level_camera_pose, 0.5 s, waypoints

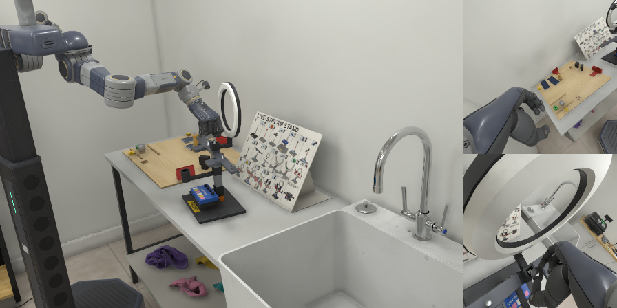R -112 556 1629, 0 100 0, 77 0 -64, 15, tips 16 21 107, 19 59 108, 6 45 64, -10 43 57, -21 41 52. L -756 335 2233, 6 98 -17, -94 0 -35, 27, tips 14 -26 124, 24 -68 125, 6 -68 126, -10 -40 66, -21 -39 59. Base. Camera 828, -3 36 93, 100 8 0
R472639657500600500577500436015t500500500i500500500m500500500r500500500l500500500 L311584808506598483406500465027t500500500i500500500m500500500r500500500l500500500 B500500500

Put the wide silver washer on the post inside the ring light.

R475641657500600500577500436000t500502499i500496498l500499501 Lr500500499
